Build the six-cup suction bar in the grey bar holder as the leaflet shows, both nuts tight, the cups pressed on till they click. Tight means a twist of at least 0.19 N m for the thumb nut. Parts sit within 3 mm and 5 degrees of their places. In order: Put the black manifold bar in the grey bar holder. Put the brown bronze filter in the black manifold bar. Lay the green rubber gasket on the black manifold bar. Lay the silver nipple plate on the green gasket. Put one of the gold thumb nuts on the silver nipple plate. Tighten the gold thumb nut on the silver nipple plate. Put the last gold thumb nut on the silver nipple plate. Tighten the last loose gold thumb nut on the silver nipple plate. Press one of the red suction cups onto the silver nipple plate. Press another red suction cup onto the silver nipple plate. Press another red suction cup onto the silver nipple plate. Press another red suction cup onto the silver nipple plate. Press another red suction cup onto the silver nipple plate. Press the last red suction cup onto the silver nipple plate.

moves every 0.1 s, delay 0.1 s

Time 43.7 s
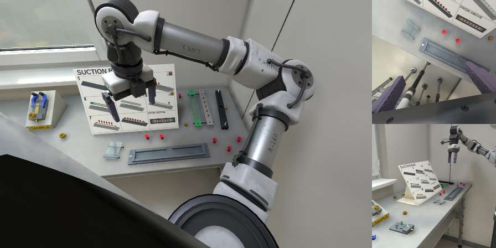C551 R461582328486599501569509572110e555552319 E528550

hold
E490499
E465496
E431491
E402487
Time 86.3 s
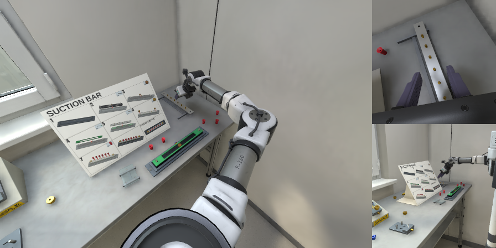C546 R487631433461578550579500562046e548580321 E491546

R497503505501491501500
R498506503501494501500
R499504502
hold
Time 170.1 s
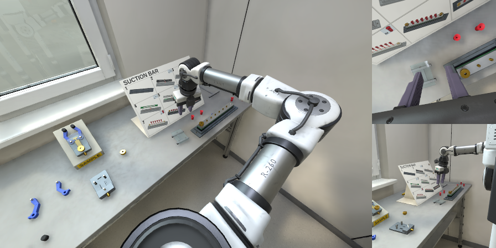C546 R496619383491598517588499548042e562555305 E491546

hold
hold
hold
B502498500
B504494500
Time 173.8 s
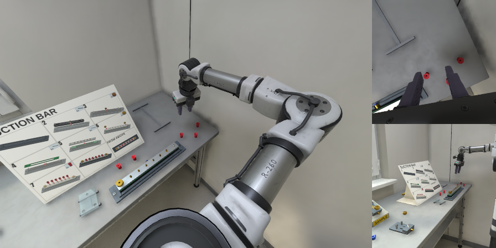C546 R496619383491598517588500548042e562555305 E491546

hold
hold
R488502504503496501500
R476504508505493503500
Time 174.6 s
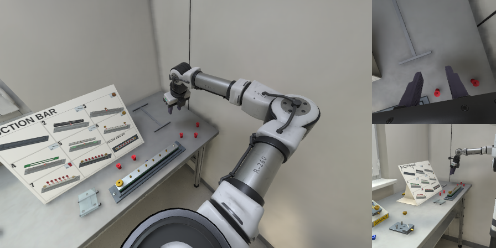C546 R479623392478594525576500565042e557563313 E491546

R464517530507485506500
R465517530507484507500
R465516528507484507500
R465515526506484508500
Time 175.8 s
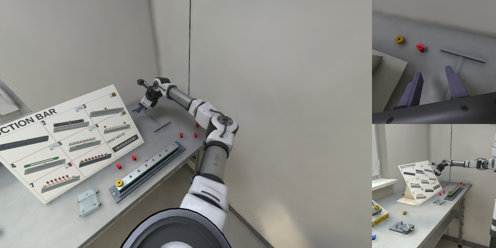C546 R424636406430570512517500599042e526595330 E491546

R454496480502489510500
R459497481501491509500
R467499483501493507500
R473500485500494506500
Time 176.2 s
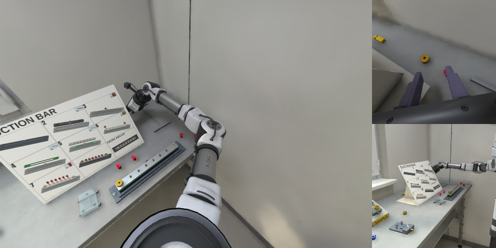C546 R409635398422562504505500600042e519601331 E491546

R481503488500496504500
R487505492500497503500
R494503496
hold
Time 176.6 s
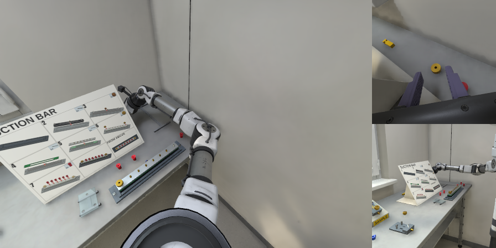C546 R403636395419559500500500600042e516604331 E491546

hold
hold
R490507501
R480514503
R478519503
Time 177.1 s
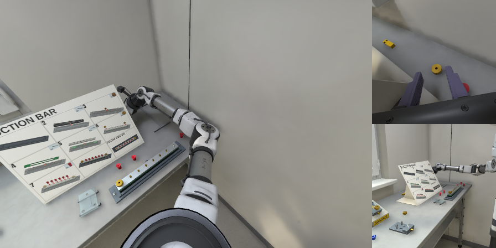C546 R400638395419559500500500600042e512605332 E491546

R483519502
R488517501
R493514501
R497509501
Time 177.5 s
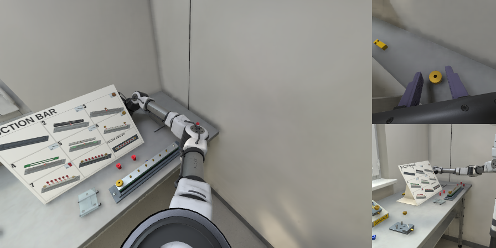C546 R394645395419559500500500600042e506608331 E491546

hold
hold
R499500499500500500460
hold
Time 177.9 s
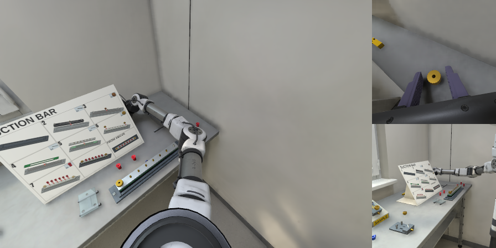C546 R393647395419559500500500600042e505608331 E491546

R500500500
hold
hold
hold
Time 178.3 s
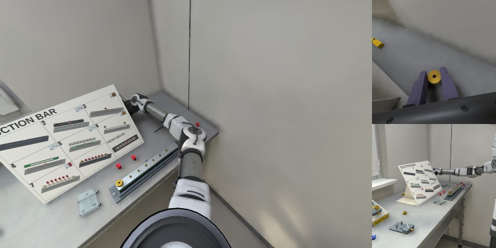C546 R393647395419559500500500600022e505608331 E491546

hold
hold
R501491500
R505481501
R516474504500501500500
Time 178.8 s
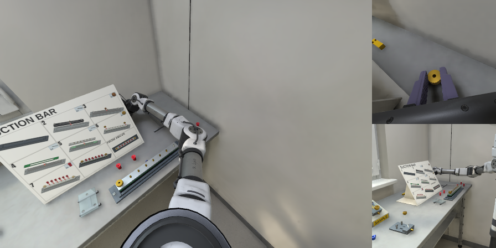C546 R394643396419559500500500600022e507606332 E491546

R528473507500502500500
R540479507500503500500
R548487505500504500500
R552496501500505500500
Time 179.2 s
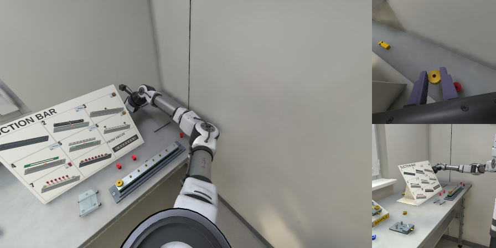C546 R410634399419559505505500600022e520603330 E491546

R552501495499506500500
R550504486499508500500
R547505478500509500500
R543505471500509500500
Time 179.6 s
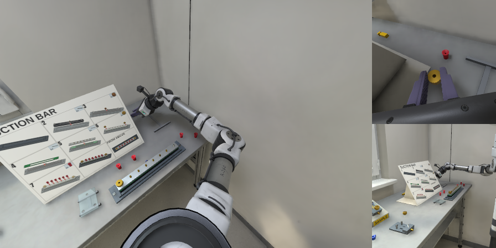C546 R431635394420559514517500599022e542606321 E491546

R539505466499509500500
R536504462499510500500
R534503460500510500500
R534500459500509500500
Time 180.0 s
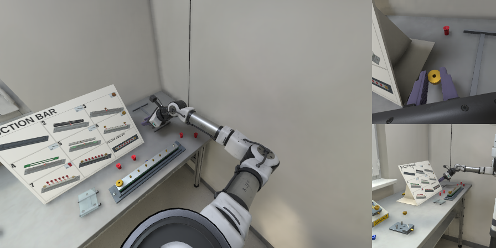C546 R448637379423559526532499595022e562605305 E491546

R534497460499508500500
R536494462499508500500
R537492465500508500500
R536491470500506500500
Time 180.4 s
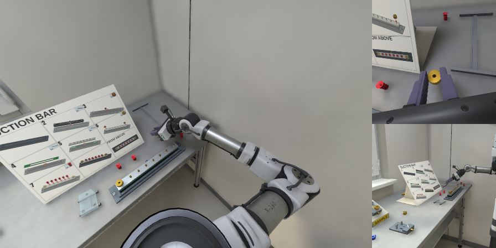C546 R463635363427558535543500590022e577603285 E491546

R534490475499505500500
R530492480499504500500
R525494485500503500500
R519498490500502500500
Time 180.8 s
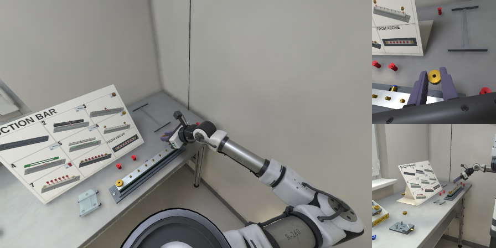C546 R476631354429558540549500587022e583601268 E491546

R513501493
hold
R502501499
hold
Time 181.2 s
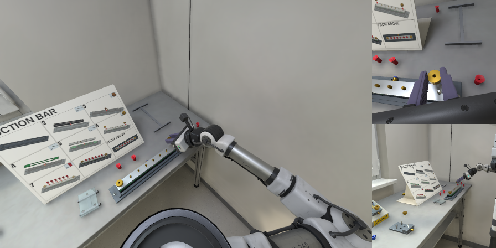C546 R480632352430559540550500587022e584601264 E491546

hold
R506501497
R511504494501500499500
R511506494
R507506496
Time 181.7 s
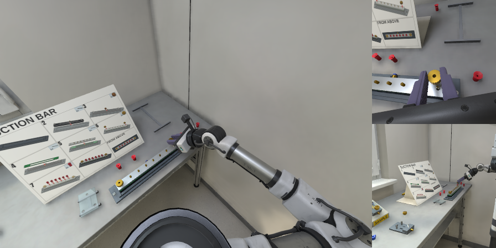C546 R483633351430559541550499587022e585602259 E491546

R503506499
R501505500
R500504500
R500504500
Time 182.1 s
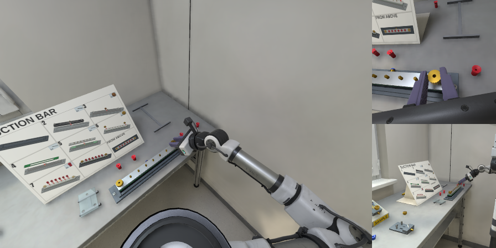C546 R484635350430559541550499587022e585603258 E491546

R500503500
R500503500
hold
hold
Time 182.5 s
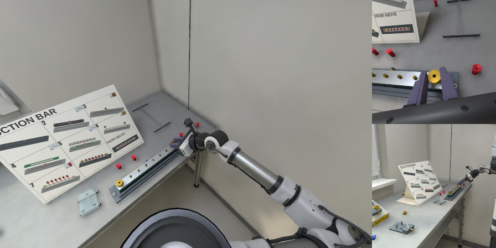C546 R484636350430558541550499587022e585603258 E491546

hold
R500500500500500500500
hold
hold
hold
R500500500500500500517
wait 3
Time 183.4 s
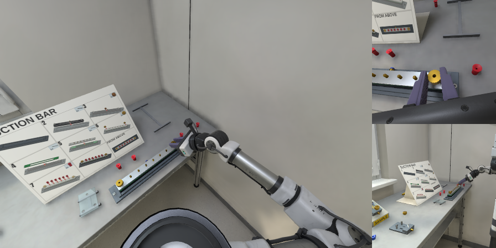C546 R484636350430558541550499587029e585603258 E491546

hold
hold
R500501500498500497500
R500502500494500491500
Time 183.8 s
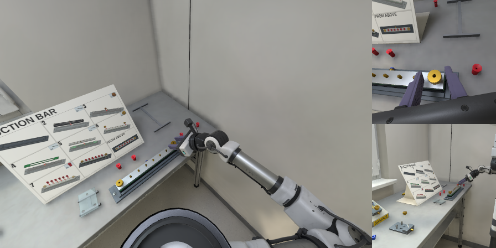C546 R484636350431560540550499587039e585602258 E491546

R500501500492500486500
R501500500491500485500
R501499500490500485500
R501499499490500484500
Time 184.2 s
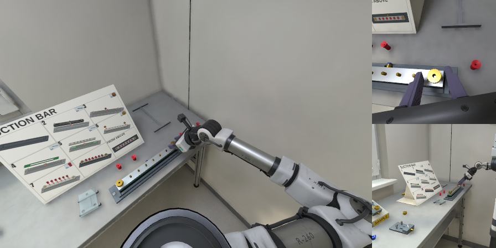C546 R484636350445577532550500587039e585587272 E491546

R501500499491500484500
R501501499491500484500
R502501500490500484500
R503501500490500484500
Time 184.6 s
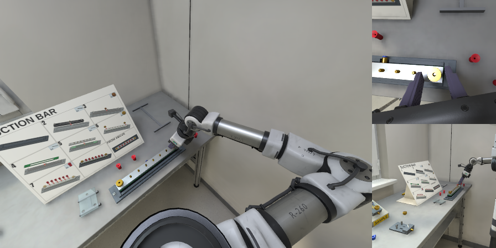C546 R485636350465592520550500587039e579573286 E491546

R502501499490500484500
R501501499491500484500
R501501500491500484500
R501501500491500484500
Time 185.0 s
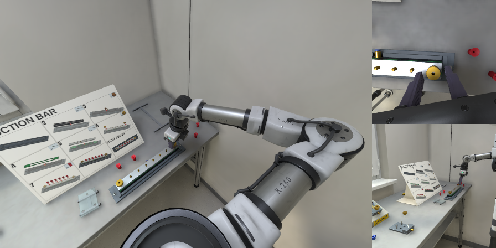C546 R485637350488599508550499587039e569562299 E491546

R500501500492492487500
R499500500496472493500
R500500500499454498500
R501500499500447500500
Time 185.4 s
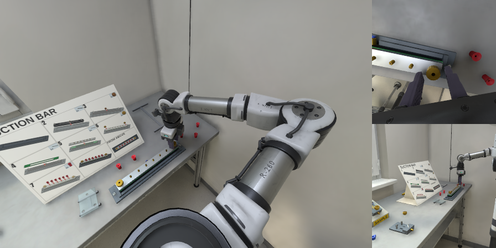C546 R485637349500600500515500599039e563560306 E491546

R501500500500446500500
R500500500500446500500
R499500500500447500500
R499500500500447501500
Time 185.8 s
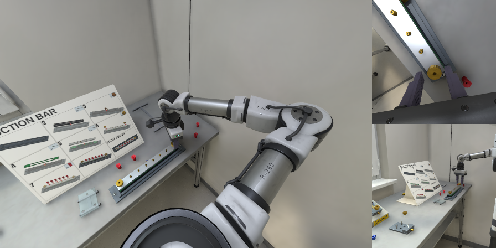C546 R485637349500600500441500581039e564563306 E491546

R500500500500446501500
R500500500500446500500
R500500500500446500500
R500500500500446500500
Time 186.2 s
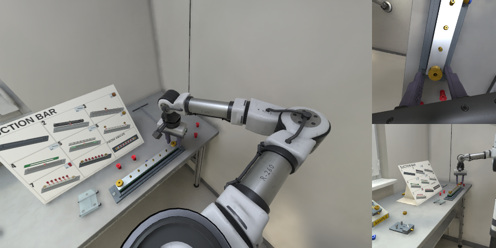C546 R485637349500600500401500515039e564566306 E491546

R500500500500446501500
R500500500500446501500
R500500500500455500500
R500500500500475500500
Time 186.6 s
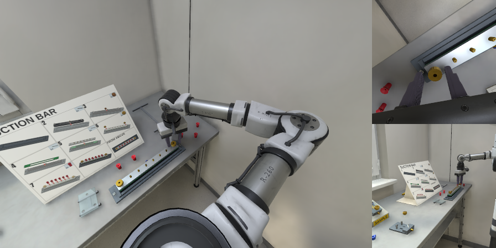C546 R485637349500600500417500444039e565568306 E491546

R500500500500492500500
hold
hold
R499503499
R498505498500500500461
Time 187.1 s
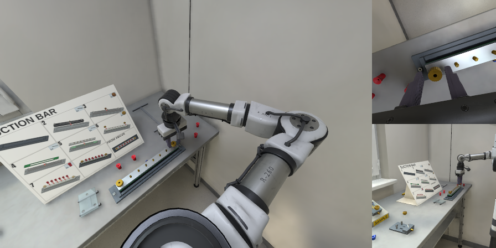C546 R485637349500600500422500438039e565569306 E491546

hold
hold
hold
hold
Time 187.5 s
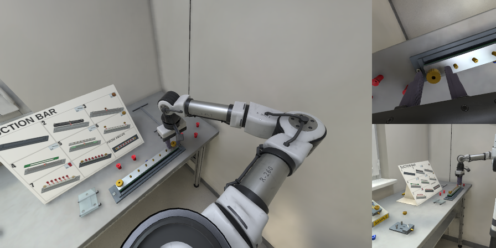C546 R485638349500600500422500438025e565569306 E491546

hold
hold
R500501500
R500501500500503500500
R500501500500522500500
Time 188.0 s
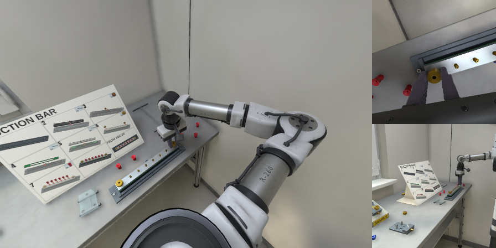C546 R485638349500600500421500438024e565569306 E491546

R500501500500541499500
R500501500500551499500
R500501500500554500500
R501501500500554500500
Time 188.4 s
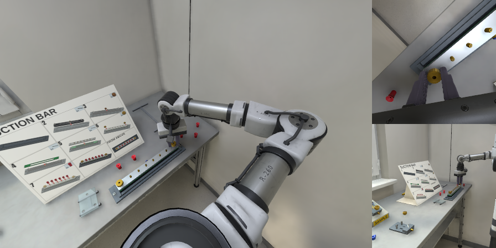C546 R485638349500600500400500492024e564567306 E491546

R501501500500554499500e500498500
R501501500500554499500
R501501500500554499500
R502501500499553499500
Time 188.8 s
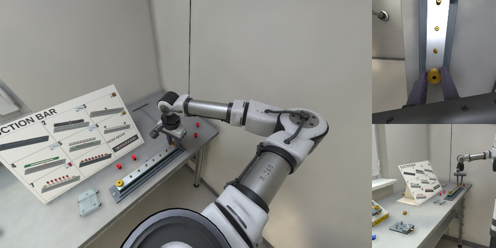C546 R484638349500600500424499565024e564566306 E491546

R502501500499553499500
R502501499499554499500
R502501499500554499500
R502501499499554499500
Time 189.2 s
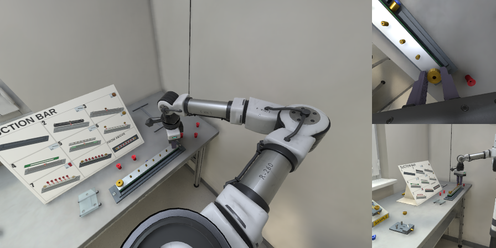C546 R484638349499600501491499600024e563563306 E491546

R502501498499554499500
R502501498499554499500
R502501498499554499500
R502501497499554500500
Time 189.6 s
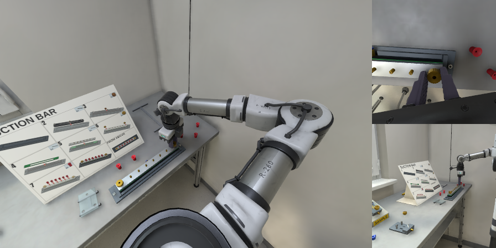C546 R484638350500600501564499577024e562559306 E491546

R502501497499553500500
R501501497499553499500e499496500
R501502497498554499500
R500501497499554499500
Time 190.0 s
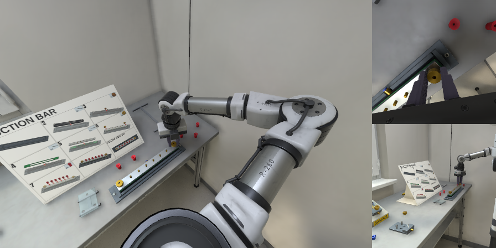C546 R485638350499600501600501510024e562557306 E491546

R500501497499554499500
R500501497499553499500
R500501497499553500500
R500501497499553500500e498499501
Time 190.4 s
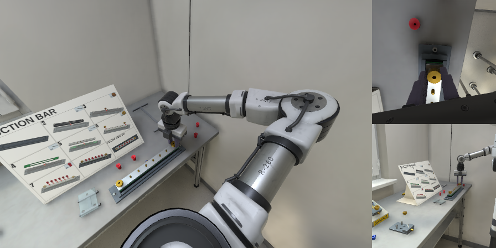C546 R485638350500600501577501437024e560552306 E491546

R499501497499554500514e502507501
R499501498499554500507
R499501498499550500500
R499501499499533500500
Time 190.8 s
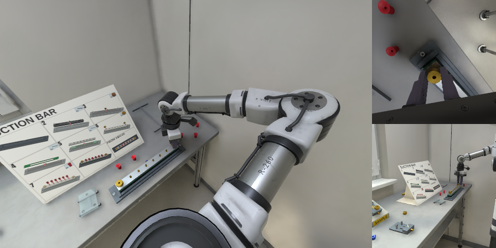C546 R485638349500600500510500401035e560552306 E491546

R500500500500510500500
R500500500500480500500
R500500500500456500500
R500500500500445500500
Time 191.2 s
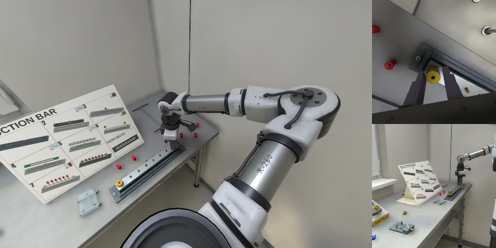C546 R485639349500600500512500401031e560553306 E491546

R500500500500444500500e506514500
R500500500500443501500
R500500501500443501500
R500500500500443500500
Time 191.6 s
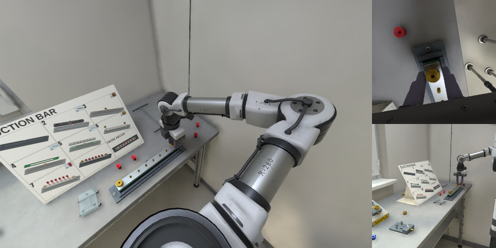C546 R485639349500600500581500442031e562558306 E491546

R500500500500443500500
R500500500500443500500
R500500500500444500500
R500500500500444500500
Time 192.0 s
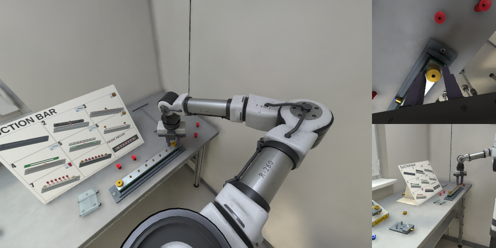C546 R485638349500600500598500521031e563561306 E491546

R500500500500443501500
R500500500500443501500
R500500500500443500500
R500500500500443500500
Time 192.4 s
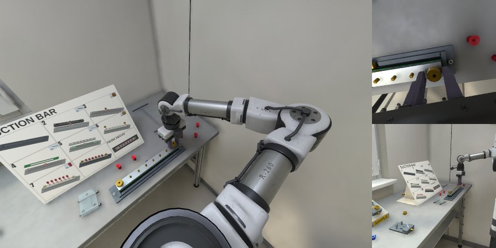C546 R485638349500600500550500586031e563564306 E491546

R500500500500443500500
R500500500500444501500
R500500500500444501500
R500500500500443500500
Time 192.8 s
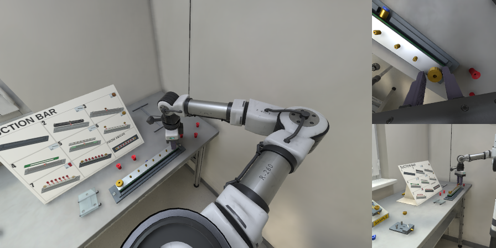C546 R485638349500600500461500592031e564566306 E491546

R500501500500443500500
R500501500500443500500
R500500500500443500500
R500499500500443500500
